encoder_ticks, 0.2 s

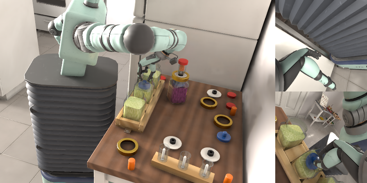R joints 116 85 -105 128 -78 106 27, 307 -249 951, 0 0 -100, -99 10 0, 9, tips 14 24 104, 13 54 105, 5 38 53. L joints -43 24 -6 97 96 -40 -96, 53 285 513, 0 0 -100, -65 76 0, 81, tips 13 10 103, 18 -89 104, 3 -89 105. Torso joints 182. Base. Camera 183 -1212 1521, 9 83 -55, 100 -5 8
3368,3012,856,3502,1160,3258,2353,9,14,24,104,13,54,105,5,38,53,1554,2318,1982,3153,3140,1592,956,81,13,10,103,18,-89,104,3,-89,105,182,0,0,2048

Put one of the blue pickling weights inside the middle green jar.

3417,3018,854,3482,1158,3329,2299,10,13,24,104,13,54,105,5,37,56,1553,2318,1982,3155,3139,1593,958,81,13,10,103,18,-89,104,3,-89,105,181,0,0,2048
